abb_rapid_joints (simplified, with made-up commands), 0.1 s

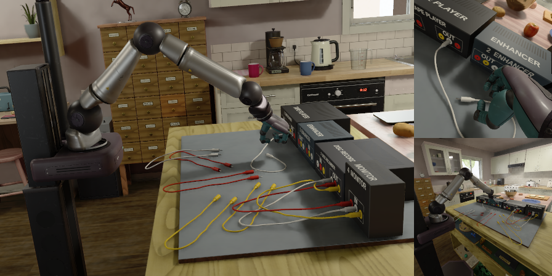R joints 16 47 10 76 31 34 -35, 685 -3 70, -13 30 -94, 99 14 -9, 11, tips 17 29 106, 17 66 108, 6 43 74, -10 40 66, -22 39 60. Torso joints 707. Base. Camera 419 -1499 547, 3 96 -28, 100 -5 -8
MoveAbsJ [16.4,47.1,10.2,76.3,31.1,34.4,-34.8], v10, fine, tool0;
g_MoveTo 11.2;
Set_thumb [17.3,28.5,106.4];
Set_index [17.3,66.0,107.6];
Set_middle [5.7,43.5,74.4];
Set_ring [-10.4,40.1,66.0];
Set_little [-21.6,39.4,59.5];
Set_torso [707.4];
Set_base [0.0,0.0,0.0];

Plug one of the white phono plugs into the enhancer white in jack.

MoveAbsJ [22.9,51.8,17.9,71.3,32.4,42.0,-47.0], v400, fine, tool0;
g_MoveTo 10.8;
Set_thumb [17.4,28.4,106.7];
Set_index [16.8,66.0,107.6];
Set_middle [6.2,43.5,74.1];
Set_ring [-10.0,40.2,65.7];
Set_little [-21.3,39.4,59.5];
